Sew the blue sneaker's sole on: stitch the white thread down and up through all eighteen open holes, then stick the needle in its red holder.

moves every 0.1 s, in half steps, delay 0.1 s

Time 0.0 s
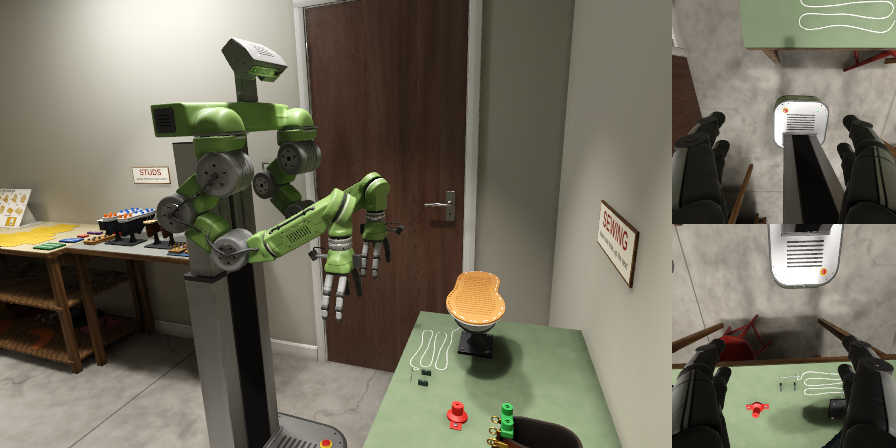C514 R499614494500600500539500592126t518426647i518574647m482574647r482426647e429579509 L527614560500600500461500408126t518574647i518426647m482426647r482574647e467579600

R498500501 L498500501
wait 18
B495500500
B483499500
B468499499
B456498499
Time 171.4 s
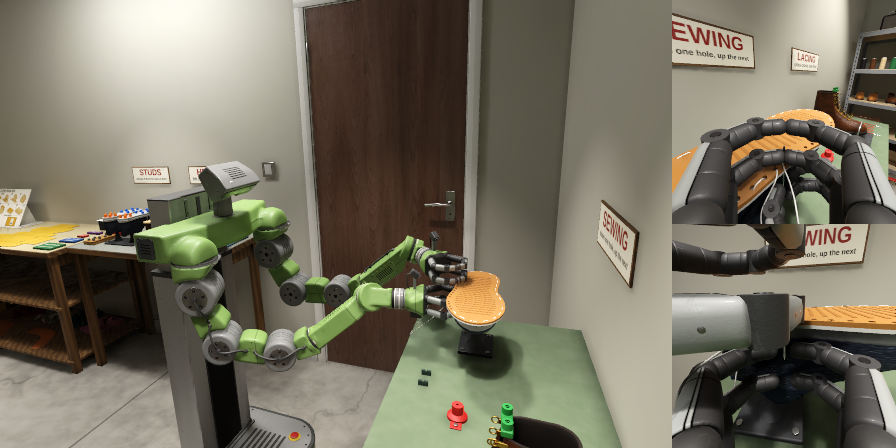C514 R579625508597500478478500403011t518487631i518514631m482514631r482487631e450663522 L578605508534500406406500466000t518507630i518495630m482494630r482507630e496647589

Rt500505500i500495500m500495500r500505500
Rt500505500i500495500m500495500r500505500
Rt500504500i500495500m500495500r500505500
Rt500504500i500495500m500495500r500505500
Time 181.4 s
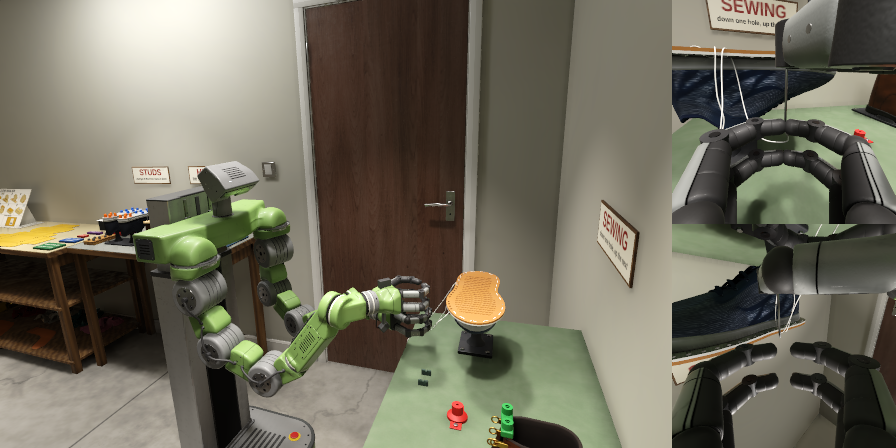C514 R556609501593500538462500593012t518486631i518514631m482514631r482486631e449664499 L561636500582500443443501418000t518507630i518494630m482494629r482506630e462672585

R577464513 L573496502
R573484519 L561496518
R563498522 L544494528
R551502521 L529496529
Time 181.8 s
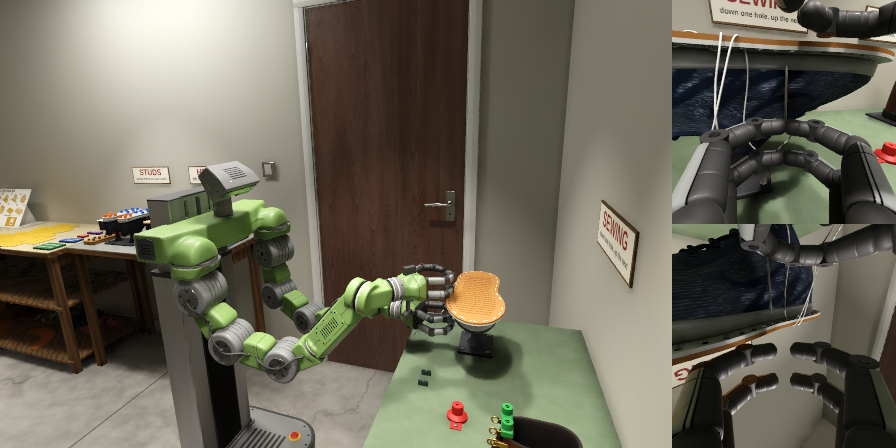C514 R573604505592500538462500592012t518486631i518514631m482514631r482486631e459655500 L575635503582500443443500418000t518507630i518494630m482494629r482506630e470668584

R533504514 L514500520
R517502508 L504500509
R506502504500502500500 L499498503
hold
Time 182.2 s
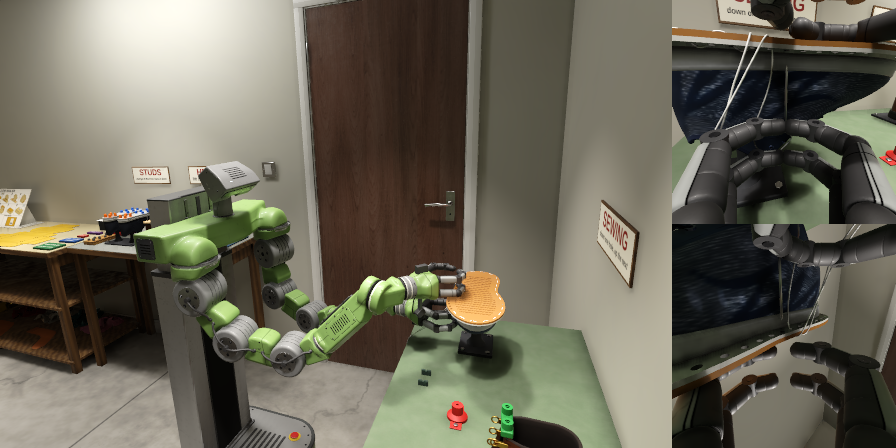C514 R577605506593500538462500593012t518486631i518514631m482514631r482486631e461653501 L577636505582500443443500418000t518507630i518494630m482494629r482506630e471668585

hold
hold
hold
hold
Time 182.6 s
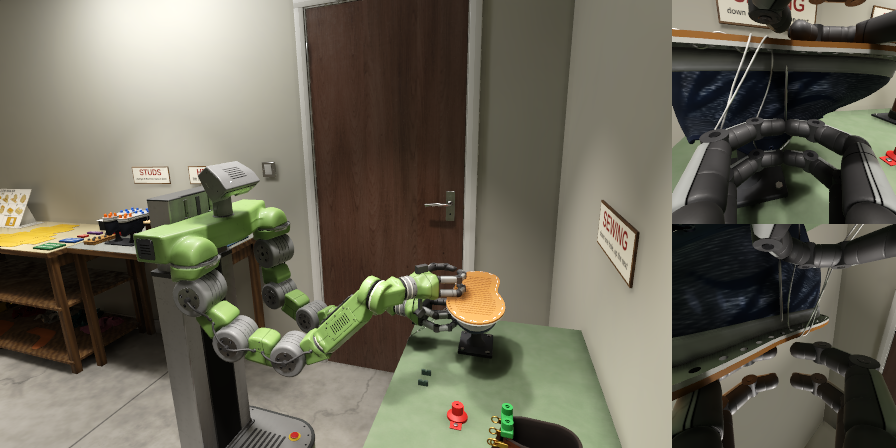C514 R577605506593500537463500593012t518486631i518514631m482514631r482486631e461653501 L577635505582500443443500418000t518507630i518494630m482494629r482506630e471668585

hold
hold
hold
hold
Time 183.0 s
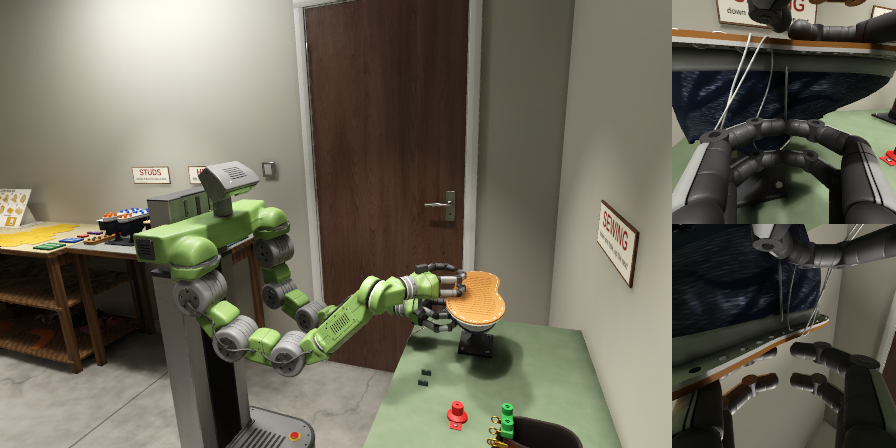C514 R577605506593500537463500593012t518486631i518514631m482514631r482486631e461653501 L577635505582500443443500418000t518507630i518494630m482494629r482506630e471668585

hold
hold
hold
hold
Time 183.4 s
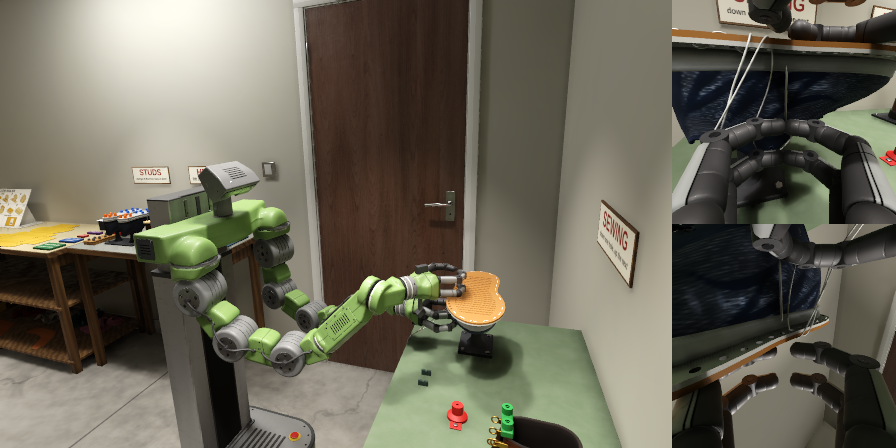C514 R577605506593500537463500593012t518486631i518514631m482514631r482486631e461653501 L577635505582500443443500418000t518507630i518494630m482494629r482506630e471668585

hold
hold
L499496503
L499492503
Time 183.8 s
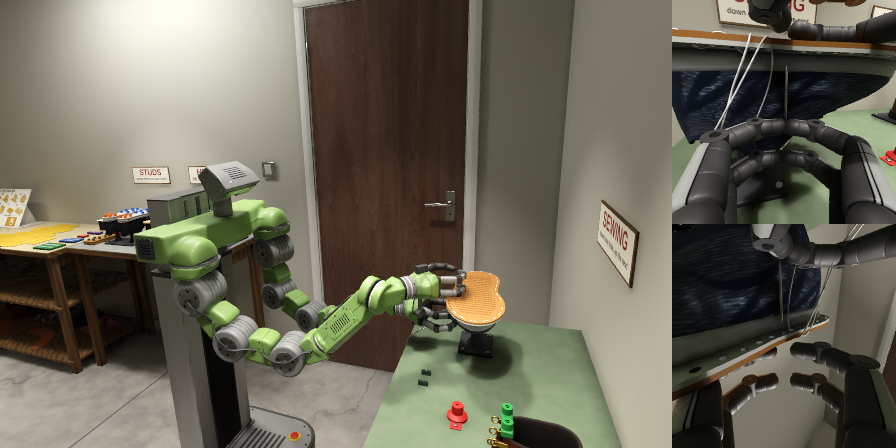C514 R577605506593500537463500593012t518486631i518514631m482514631r482486631e461653501 L577635505582500443443500418000t518507630i518494630m482494629r482506630e471668585

L498486501
R498496501 L498482501
L498474501
L498468501
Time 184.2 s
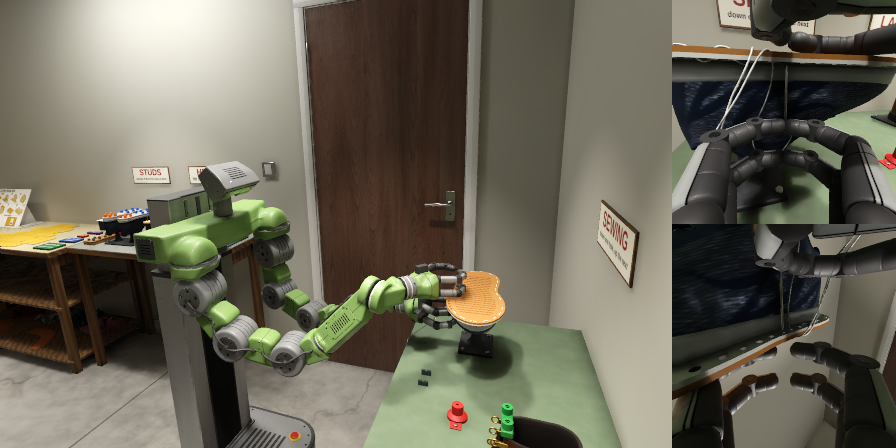C514 R577605506593500537463500593012t518486631i518514631m482514631r482486631e461653501 L577632505582500443443500418000t518507630i518494630m482494629r482506630e471667584

L498464501
L498464501
L499470503
L498478501
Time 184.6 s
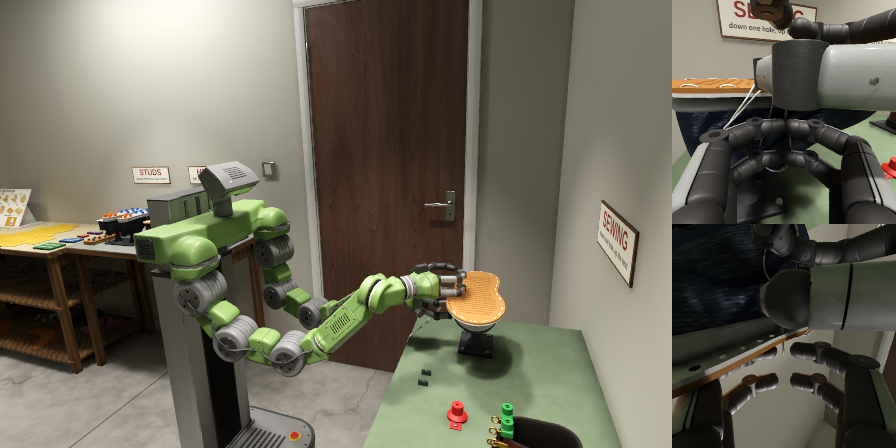C514 R577605506593500537463500593012t518486631i518514631m482514631r482486631e461653501 L577625505582500443443500418000t518507630i518494630m482494629r482506630e473664583

hold
L498496501
hold
hold
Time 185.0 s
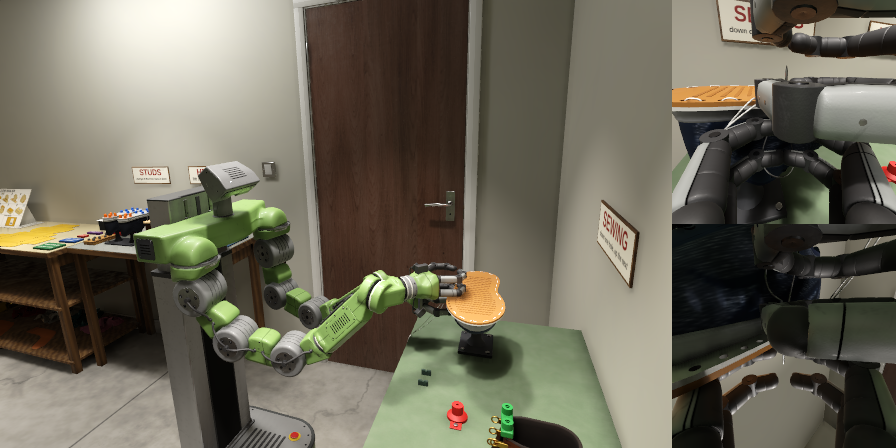C514 R577605506593500537463500593012t518486631i518514631m482514631r482486631e461653501 L577624505582500443443500418000t518507630i518494630m482494629r482506630e473663582

hold
hold
hold
hold
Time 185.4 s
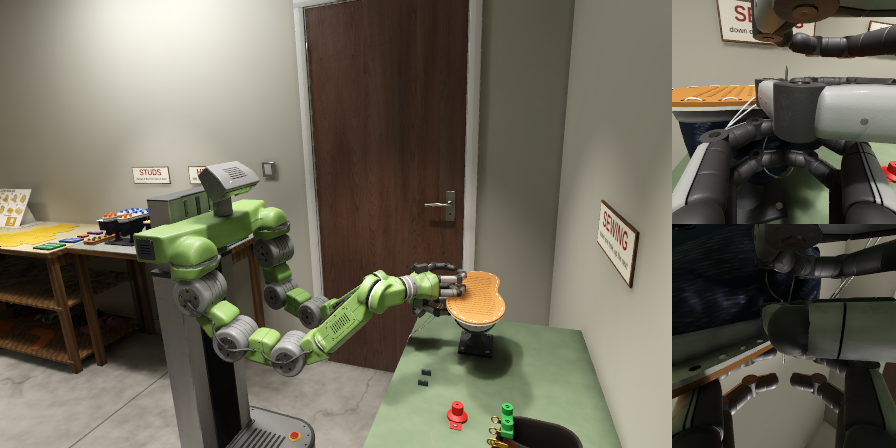C514 R577605506593500537463500593012t518486631i518514631m482514631r482486631e461653501 L577624505582500443443500418000t518507630i518494630m482494629r482506630e473663582

hold
hold
hold
hold
